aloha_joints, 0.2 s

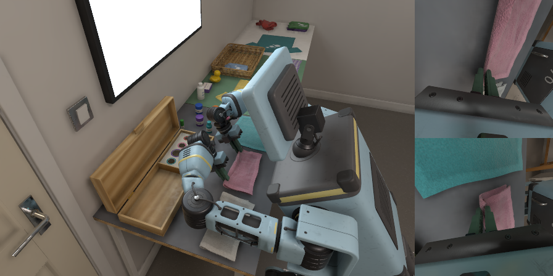R joints 137 46 -105 104 -56 100 -33, 419 -234 31, -54 1 -84, -84 0 54, 7. L joints 124 3 -88 77 120 -100 -12, 425 -47 29, -54 -1 -84, -84 0 54, 5. Torso joints 259. Base. Camera 207 698 899, 28 -71 -64, -93 -36 -2
[2.169, 0.060, -1.529, 1.349, 2.092, -1.740, -0.218, 0.05, 2.394, 0.803, -1.827, 1.808, -0.985, 1.746, -0.579, 0.07, 0.259, 0.000, 0.000, 0.000]

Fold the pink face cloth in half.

[2.165, 0.058, -1.530, 1.335, 2.088, -1.744, -0.230, 0.06, 2.389, 0.795, -1.829, 1.791, -0.989, 1.752, -0.586, 0.07, 0.259, 0.000, 0.000, 0.000]
